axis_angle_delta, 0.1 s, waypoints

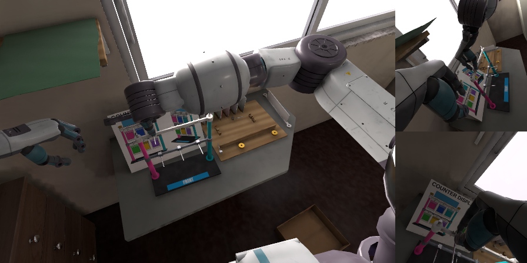R 624 372 334, 1 0 -100, 100 6 1, 0, tips 22 42 153, 24 71 156, 9 55 85. L 508 584 419, 15 -14 -98, -69 70 -21, 24, tips 21 -35 153, 30 -80 155, 6 -80 155. Base. Camera 132 279 865, 63 -9 -77, -21 -98 -5

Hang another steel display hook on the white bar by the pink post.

right position: 0.3 0.1 -0.2; rotation: -0.71 0.70 0.10 0.1; gripper: 0.0; thumb: 0.1 0.5 -0.1; index: 0.1 -0.5 -0.2; middle: 0.0 0.0 -0.1
left position: 0.0 0.0 0.0; rotation: 0.30 -0.13 0.95 0.4; gripper: 2.5; thumb: 0.0 0.1 0.0; index: 0.0 0.0 0.0; middle: 0.0 0.0 0.0
base: 0.0 0.0 0.1
